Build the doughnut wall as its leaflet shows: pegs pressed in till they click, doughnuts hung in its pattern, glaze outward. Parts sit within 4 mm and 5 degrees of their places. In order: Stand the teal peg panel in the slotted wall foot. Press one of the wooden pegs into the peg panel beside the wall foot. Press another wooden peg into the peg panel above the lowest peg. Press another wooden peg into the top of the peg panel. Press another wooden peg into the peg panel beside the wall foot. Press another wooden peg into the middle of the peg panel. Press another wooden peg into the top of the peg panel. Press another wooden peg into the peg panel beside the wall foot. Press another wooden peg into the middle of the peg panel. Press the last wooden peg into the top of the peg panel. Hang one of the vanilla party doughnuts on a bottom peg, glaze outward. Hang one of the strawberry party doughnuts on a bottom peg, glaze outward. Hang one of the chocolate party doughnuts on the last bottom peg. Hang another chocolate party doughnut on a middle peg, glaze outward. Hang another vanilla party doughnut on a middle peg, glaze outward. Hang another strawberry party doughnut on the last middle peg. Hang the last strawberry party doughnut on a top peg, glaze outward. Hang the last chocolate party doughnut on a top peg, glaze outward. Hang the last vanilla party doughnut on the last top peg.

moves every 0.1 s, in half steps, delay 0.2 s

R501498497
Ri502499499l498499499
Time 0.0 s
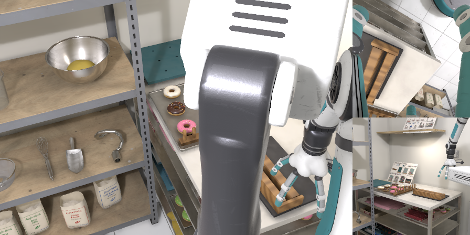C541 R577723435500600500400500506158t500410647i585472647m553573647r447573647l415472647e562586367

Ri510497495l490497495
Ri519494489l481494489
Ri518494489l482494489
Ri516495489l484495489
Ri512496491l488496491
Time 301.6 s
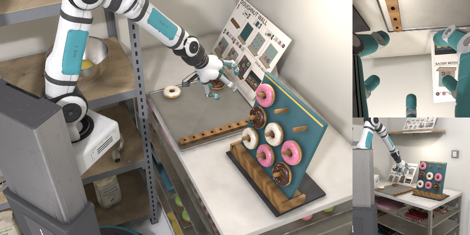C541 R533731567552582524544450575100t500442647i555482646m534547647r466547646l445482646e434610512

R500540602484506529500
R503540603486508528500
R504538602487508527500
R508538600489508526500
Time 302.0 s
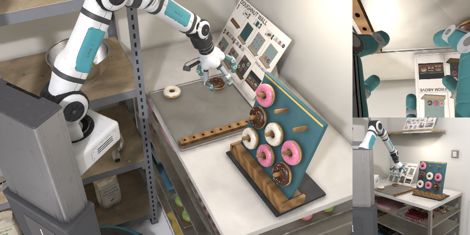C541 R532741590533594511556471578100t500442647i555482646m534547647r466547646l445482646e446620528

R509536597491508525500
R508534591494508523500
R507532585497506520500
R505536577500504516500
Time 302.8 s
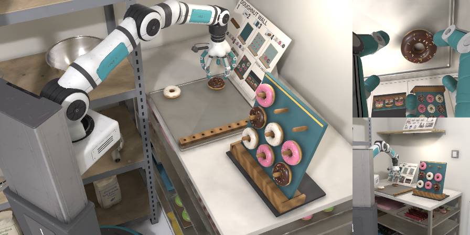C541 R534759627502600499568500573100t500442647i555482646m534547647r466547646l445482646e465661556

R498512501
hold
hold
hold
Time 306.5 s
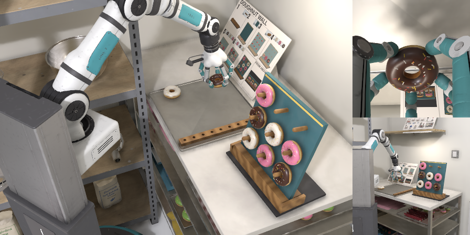C541 R531752600520598501562487578069t500459647i542487646m525535647r475535647l460487646e457636543

R487460394509494479500
R491460394511496478500
R495460394513496477500
R498460394515496476500
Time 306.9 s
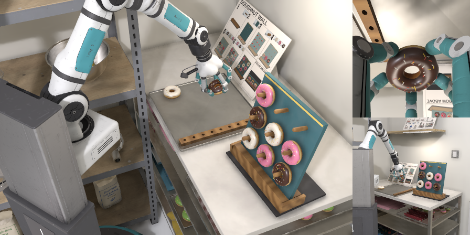C541 R529744577535593509554472579069t500459647i542487646m525535647r475535647l460487646e447620527

R504458396515498476500
R508458396516500475500
R515458397517502473500
R522456397517504473500
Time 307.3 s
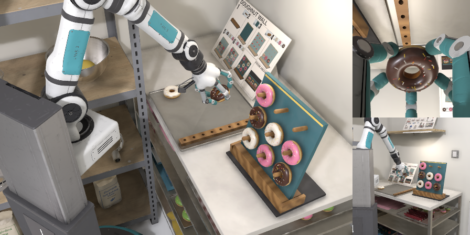C541 R530735556551584520546454576069t500459647i542487646m525535647r475535647l460487646e435610512

R530454398517504473500
R535454400517502473500
R539456402515502474500
R541458406515504474500
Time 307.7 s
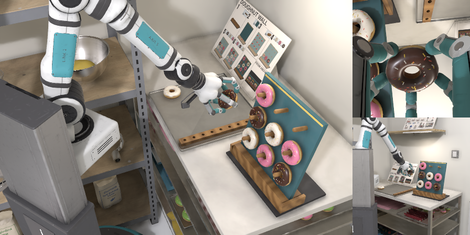C541 R535726535567569529536436568068t500459647i542487646m525535647r475535646l460487646e427607502

R543458407514502472500
R544458409514500472500
R544456409514500472500
R541458408514498472500
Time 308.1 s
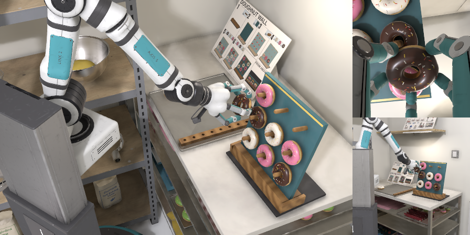C541 R544716515579551535522423560068t500459647i542487646m525535647r475535646l460487646e428607496

R542464417513498473500i496500499r502498499
R543472432511496478500
R543482457507498483500
R541492483503498489500
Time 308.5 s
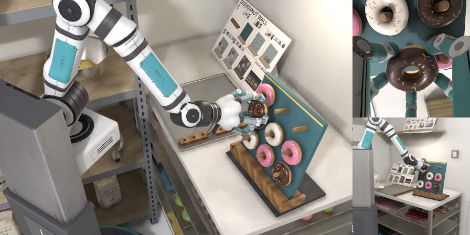C541 R553707496586531541505415552068t500459647i541486646m525535647r475535646l460487646e435609489

R527498499502500495500
hold
hold
R498498501i497501500m498498500
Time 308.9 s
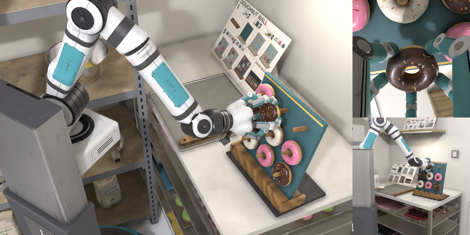C541 R560706493587524543499413550068t500459647i541486646m525535646r475535646l460487646e443613485

hold
R505502504
R513504511
R522506516502500499500
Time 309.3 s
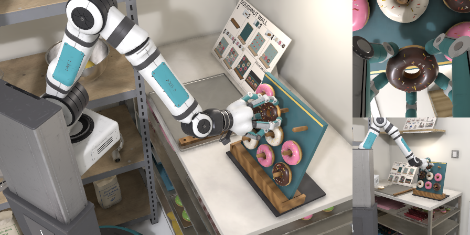C541 R560706493587524543499413550068t500459647i541486647m525535647r475535646l460487646e443613485

R527506517
R528506514
R528506514
R525506514
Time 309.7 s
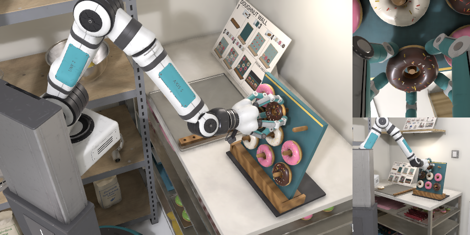C541 R566707496587523543499413549068t500459647i541486647m525535647r475535646l460487646e447615486

R521508514i497502499r501498500l503500499
R516504509
R510504506
R504500503
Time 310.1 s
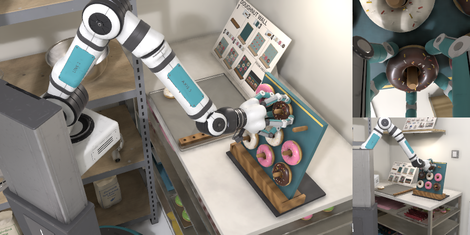C541 R571709498587523543499413549068t500459647i541486647m525535647r475535646l460487646e452617486

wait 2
R501500502m499497499l502501500
R501502502t500501500i499500500m500499500r501499500l501500500
R498502501t500499500i501500500m500501500r500501500l499500500
R498500501
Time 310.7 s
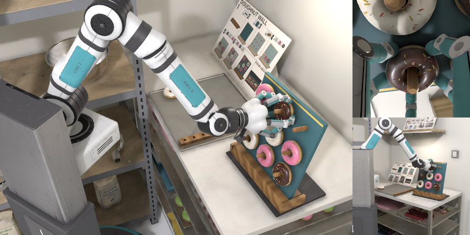C541 R572710499587523543499413549068t500459647i541487646m525535647r475535646l460486646e453618486

R497498499t500499500i501500500m500501500r499501500
R495496498t500499500m501501500r499501500l499499500
R491496496t500498500i502499500m502502500r498502500l498499500
R486494494t500493500i505498500m503504500r497504500l494498500
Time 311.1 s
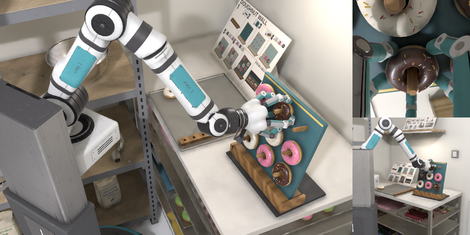C541 R572710499587523543499413549071t500458647i543487646m525536647r474536647l459486646e453618486

R471490488t500490500i508497500m505506500r495507500l491498500
R457488482t500489500i511496500m506508500r494509500l489497501
R440486477499500503500t500490500i510496500m506507500r494508500l490497501
R428488484500502504500i506498500l494498500
